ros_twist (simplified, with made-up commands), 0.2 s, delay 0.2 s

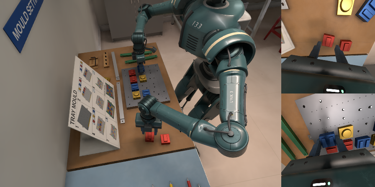R 344 -144 68, 0 0 -100, -1 100 0, 45. L 369 302 63, 0 0 -100, -96 26 0, 46. Base. Camera 426 718 832, -5 -65 -76, -99 15 -6

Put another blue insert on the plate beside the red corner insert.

right_twist: {linear: {x: 0.000, y: 0.000, z: -0.007}, angular: {x: 0.00, y: 0.00, z: 0.00}}
right_gripper: {position: 0.036}
left_twist: {linear: {x: 0.000, y: 0.000, z: 0.000}, angular: {x: 0.00, y: 0.00, z: 0.00}}
left_gripper: {position: 0.046}
cmd_vel: {linear: {x: 0.000, y: 0.000}, angular: {z: 0.00}}
